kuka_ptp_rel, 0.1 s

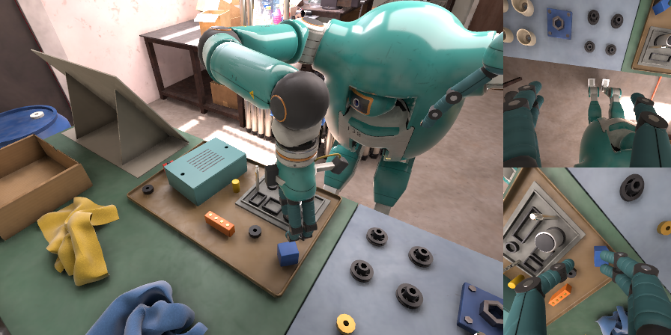R joints 124 44 -78 78 100 -93 18, 571 -49 85, -1 -1 -100, 72 70 -1, 37, tips 0 -28 145, 12 27 146, -12 27 147. L joints 136 78 -66 117 -57 105 -14, 394 180 241, 0 0 -100, 0 -100 0, 126, tips 0 75 145, 12 -74 147, -12 -74 147. Torso joints 348. Base. Camera 873 73 477, -64 -43 -64, -52 85 -5

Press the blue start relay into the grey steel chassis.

R: PTP_REL {A1 -0.17, A2 -1.48, A3 -0.04, A4 -3.03, A5 -0.37, A6 0.05, A7 -1.43}
R: GRIP(36.9)
L: PTP_REL {A1 -0.05, A2 -0.02, A3 -0.02, A4 -0.02, A5 -0.04, A6 -0.02, A7 -0.03}
